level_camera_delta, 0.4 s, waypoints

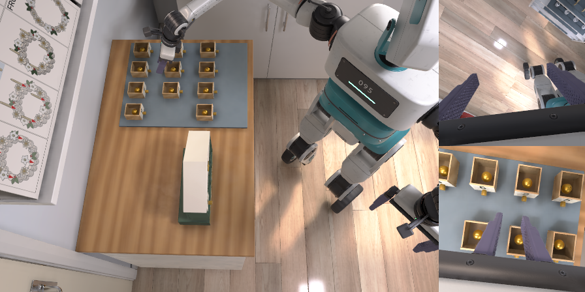R -271 1184 839, -37 93 1, 3 0 100, 36. L 414 943 169, 0 100 0, -65 0 76, 128. Base. Camera 2126, -3 92 39, 100 3 0

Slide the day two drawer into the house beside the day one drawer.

R470520526500500501500 L500500500 B500500500
